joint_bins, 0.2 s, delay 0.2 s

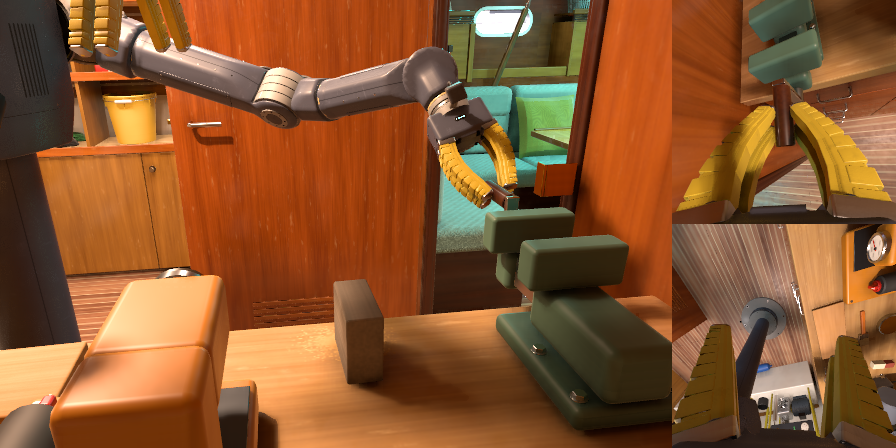R joints 118 35 -97 109 -102 112 -149, 507 -146 1236, 0 0 -100, 9 -100 0, 110. L joints 68 15 -44 50 -132 68 -72, 902 104 1028, 54 -52 -66, -84 -43 -34, 16. Camera 922 -625 1248, -33 88 -35, 94 34 -2

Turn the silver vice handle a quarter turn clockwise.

128 128 128 128 128 128 128 255 122 132 127 146 122 130 139 0
